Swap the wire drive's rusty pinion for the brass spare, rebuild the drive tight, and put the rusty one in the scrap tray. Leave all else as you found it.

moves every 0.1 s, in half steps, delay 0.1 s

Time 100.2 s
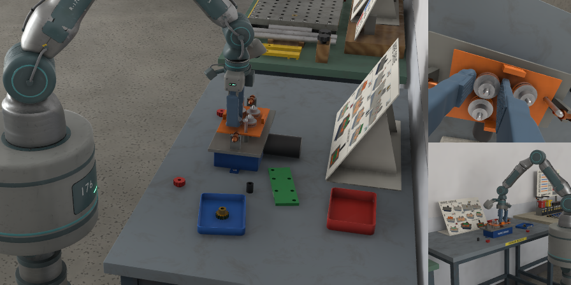C528 R517716684502600507522492597037e447588664

R497476498
R498454499
R498444499
R497448498
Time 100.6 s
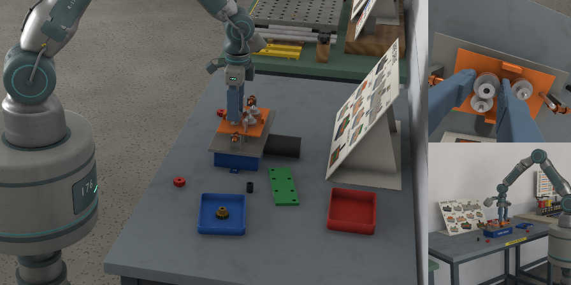C528 R517709684502600508522492597037e443585663

R497468498
R498486499
hold
hold
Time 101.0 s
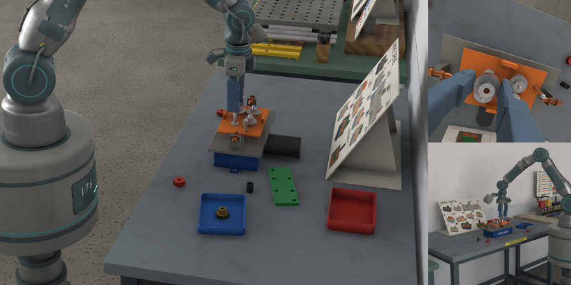C528 R517706684502600507522492597037e442584663

R489496517
R482494538
R471496567
R464502584
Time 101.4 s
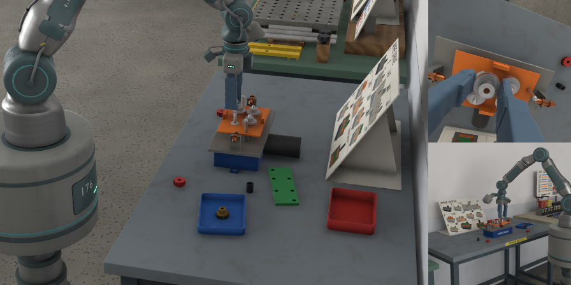C528 R514705691502600507522492597037e440584666

R460516595
R462530595
R465548587
R467564576
